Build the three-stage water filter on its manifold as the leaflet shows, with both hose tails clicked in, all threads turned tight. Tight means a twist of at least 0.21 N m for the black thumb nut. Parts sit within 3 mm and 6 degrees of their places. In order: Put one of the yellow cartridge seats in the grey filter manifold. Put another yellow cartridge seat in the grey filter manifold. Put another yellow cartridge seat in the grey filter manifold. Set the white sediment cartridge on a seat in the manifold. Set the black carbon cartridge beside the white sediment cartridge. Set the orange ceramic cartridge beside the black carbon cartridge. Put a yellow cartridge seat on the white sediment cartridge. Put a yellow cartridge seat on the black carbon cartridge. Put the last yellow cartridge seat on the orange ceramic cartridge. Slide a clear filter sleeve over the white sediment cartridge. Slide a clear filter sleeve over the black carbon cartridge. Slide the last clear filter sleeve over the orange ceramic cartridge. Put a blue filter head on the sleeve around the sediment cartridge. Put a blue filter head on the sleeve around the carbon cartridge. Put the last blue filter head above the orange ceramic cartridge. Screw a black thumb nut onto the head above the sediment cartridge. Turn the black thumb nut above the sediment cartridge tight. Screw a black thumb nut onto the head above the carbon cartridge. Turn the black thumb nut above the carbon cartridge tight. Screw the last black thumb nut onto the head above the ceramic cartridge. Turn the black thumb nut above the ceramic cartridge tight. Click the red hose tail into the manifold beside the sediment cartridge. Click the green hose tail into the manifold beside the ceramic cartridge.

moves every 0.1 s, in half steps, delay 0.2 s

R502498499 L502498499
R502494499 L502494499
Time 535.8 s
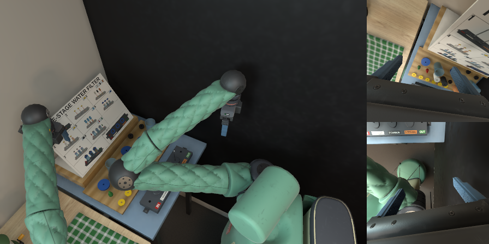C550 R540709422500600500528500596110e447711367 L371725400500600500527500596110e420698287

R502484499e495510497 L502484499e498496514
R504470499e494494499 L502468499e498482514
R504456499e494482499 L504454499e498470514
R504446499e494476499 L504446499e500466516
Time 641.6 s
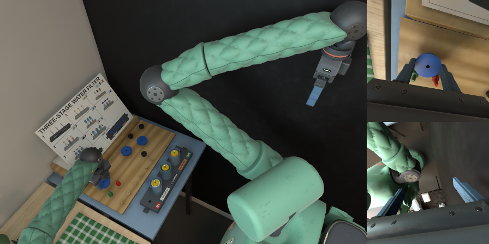C550 R595637392500600500552500586110e484632396 L405780395500600500546500589054e389699272

L592436488500502500500e506466510
L600444489e507466514
L602448489e508470518
L604454488e507480522
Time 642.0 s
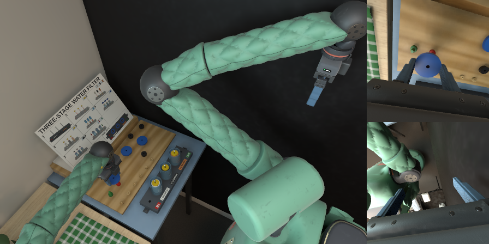C550 R595637392500600500552500586110e484632396 L422767393499600501547500588054e391691272

L602458487e508482527
L607464486e509480531
L606472488e509480535
L602476487e511482538
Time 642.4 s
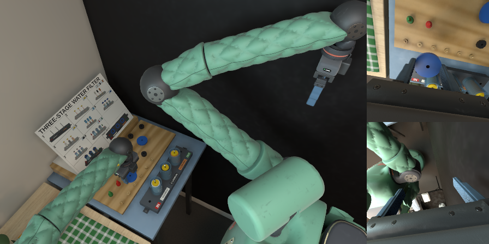C550 R595637392500600500552500586110e484632396 L443759390499600500547500588054e392685277

L592488488
L573498490
L547508494
L526512496
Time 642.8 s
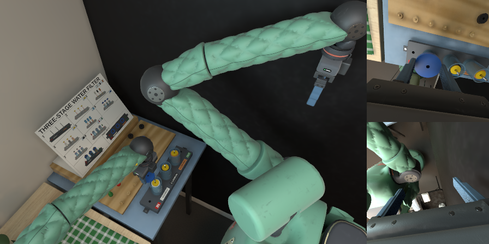C550 R595637392500600499552500586110e484632396 L462757388499600500547500588054e394681284

L511510497
hold
L502498499
hold
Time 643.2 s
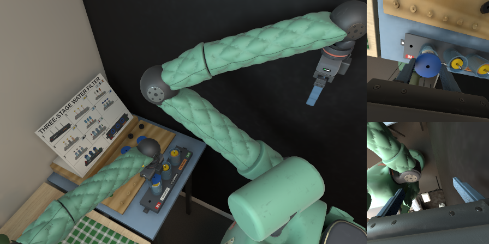C550 R595637392500600499552500586110e484632396 L465759387500600500547500588054e395682286

hold
hold
L500498498
hold
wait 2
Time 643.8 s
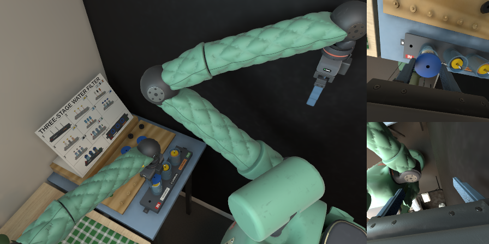C550 R595637392500600499552500586110e484632396 L465759387500600500547500588054e395682286

L502504499
L502510499
L502514499
L502514500
L502522500
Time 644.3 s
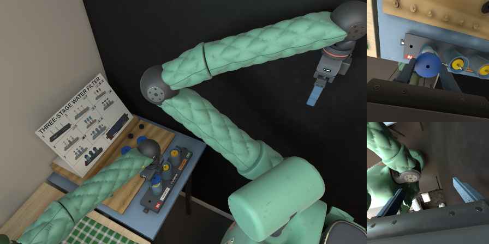C550 R595637392500600499552500586110e484632396 L465761387500600500547500588054e394683286

L500526498
L502524499e496514501
L502516499
hold
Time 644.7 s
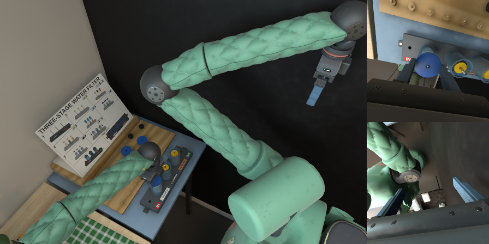C550 R595637392500600499552500586110e484632396 L464766387500600500547500588054e394686287

hold
hold
L502498499500500500517
hold
hold
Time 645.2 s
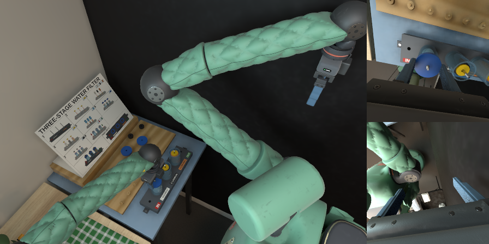C550 R595637392500600499552500586110e484632396 L465767387500600500547500588054e394686287

hold
hold
hold
L500488500
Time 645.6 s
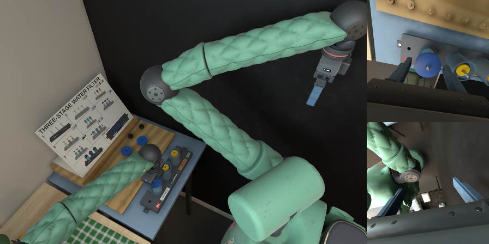C550 R595637392500600499552500586110e484632396 L465767387500600500547500588071e394686287

L500470500
L494456509
L481454526
L462470550
L446494573e504514532
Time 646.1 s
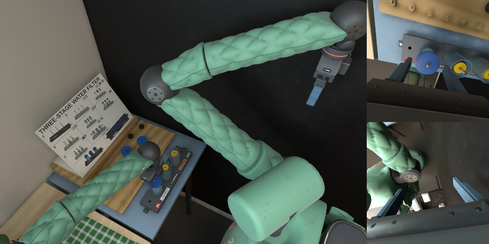C550 R595637392500600500552500586110e484632396 L463762389500600500547500588071e395683287

L435516584e506524543
L432526588e506534549
L432530588e507538551
L434532586e510538556
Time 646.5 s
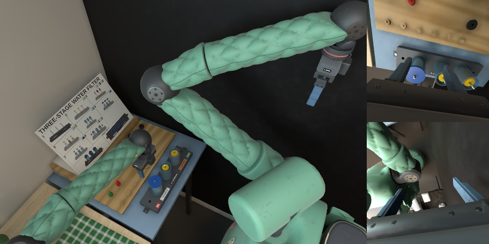C550 R595637392500600499552500586110e483633396 L452762403500600500547500588071e396686295

L435534584e512538557
L435536584
L435540583
L435542583
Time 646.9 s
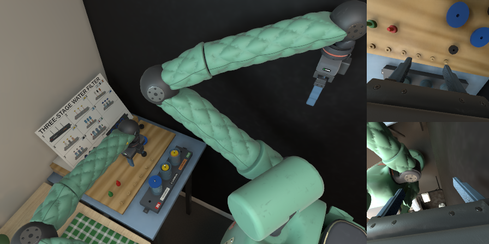C550 R595637392500600499552500586110e484632396 L438769422500600499547500588071e398693306

L442544574
L452540560
L466534543
L481526526
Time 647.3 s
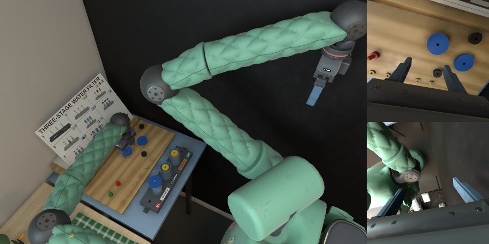C550 R595637392500600499552501586110e484632396 L425778438500600499547500588071e402701317

L491516510
L496506501
hold
hold
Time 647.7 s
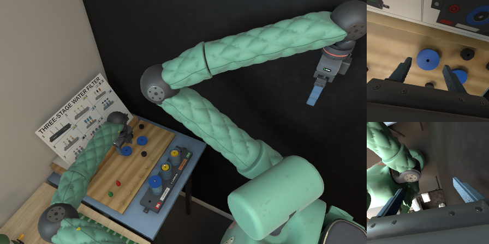C550 R595637392500600499552501586110e484632396 L421783443500600500547500588071e403704320

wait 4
L501496496
hold
L501496496
hold
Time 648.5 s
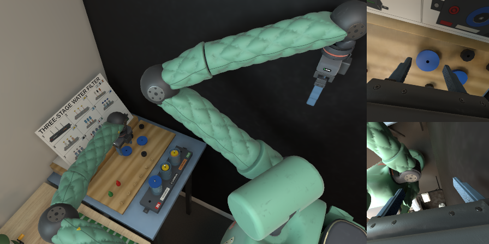C550 R595637392500600499552501586110e484632396 L421783443500600500547500588071e403704320

L501498496
L501512496
L500526498
L502530499
L502522499
L501510496
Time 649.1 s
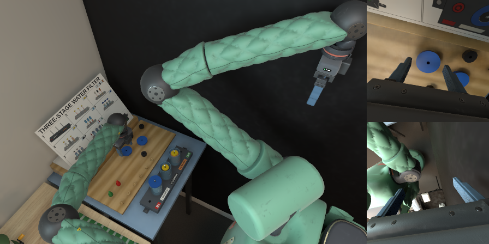C550 R595637392500600499552501586110e484632396 L421787443500600500547500588071e403706320

hold
hold
hold
L500498498500500500481
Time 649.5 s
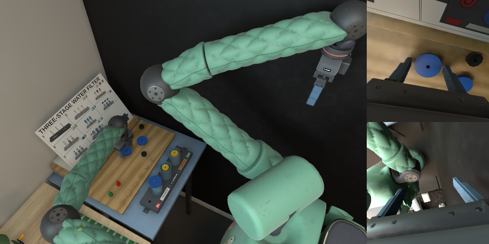C550 R595637392500600499552501586110e484632396 L421789443500600500547500588071e403707320

hold
hold
hold
L503492497e503504505
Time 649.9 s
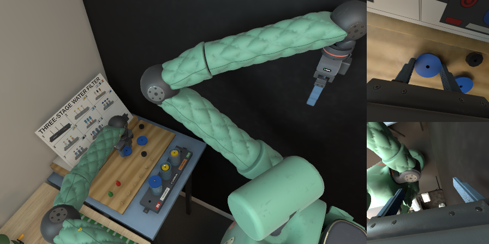C550 R595637392500600499552501586110e484632396 L421789443500600500547500588056e403708320

L505480495502500500495e501496502
L508464492e500484498
L523450483
L539440471
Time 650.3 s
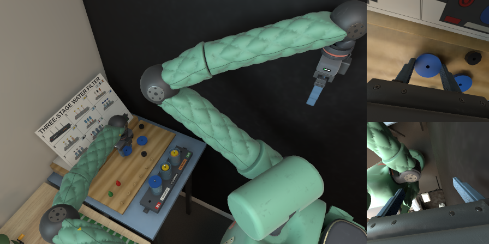C550 R595637392500600499552501586110e484632396 L422786442499600501547500588056e403705320

L556436459
L569436450
L578440446
L580446446
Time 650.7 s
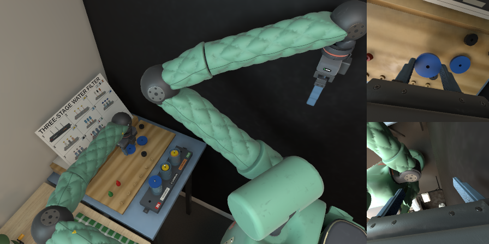C550 R595637392500600499552501586110e484632396 L433775435499600501547499588056e401697314

L582450445
L585452441499500498500e498470483
L583454441
L583458441
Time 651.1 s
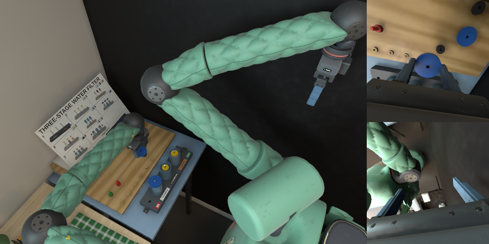C550 R595637392500600499552501586110e484632396 L449765424499600501547500588056e401689309

L585464441
L583472443
L570484452e502488499
L560492460
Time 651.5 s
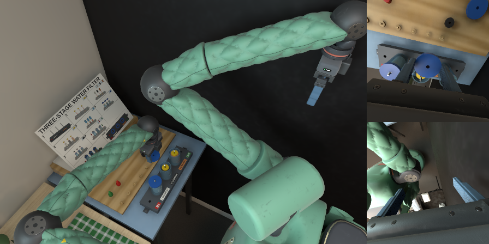C550 R595637392500600499552501586110e484632396 L466758413500600501547499588056e401683307

L540504473
L523510483
L508508492
hold
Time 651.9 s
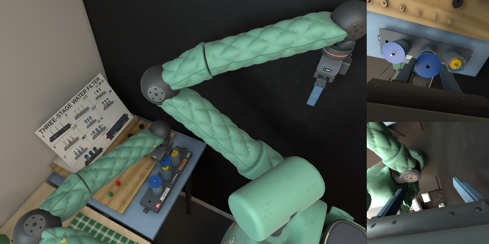C550 R595637392500600499552501586110e484632396 L475758407500600500547500588056e401682307

hold
hold
L502504499
L502510499
L500514498
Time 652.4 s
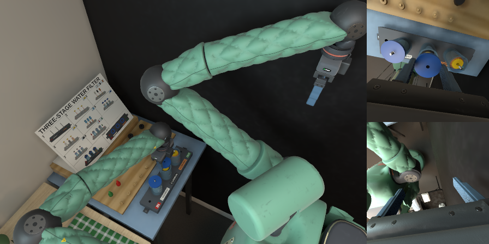C550 R595637392500600499552501586110e484632396 L475759407500600500547500588056e401682307

L500514498
L500522498
L501526496
L501524496
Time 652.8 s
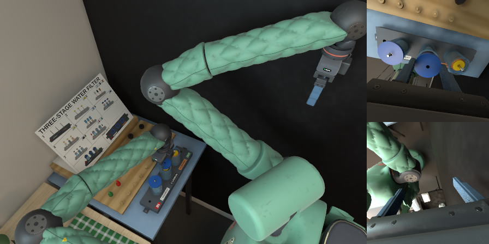C550 R595637392500600499552501586110e484632396 L475762407500600500547500588056e401685308

L500516498
L502508499
hold
hold
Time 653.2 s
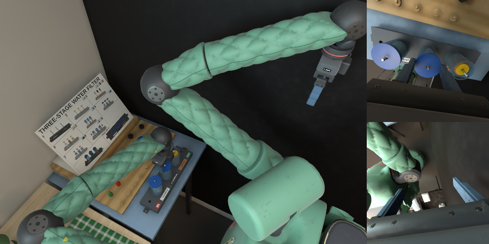C550 R595637392500600499552501586110e484632396 L475767407500600500547500588056e401687309

hold
L500496498500500500515
hold
hold
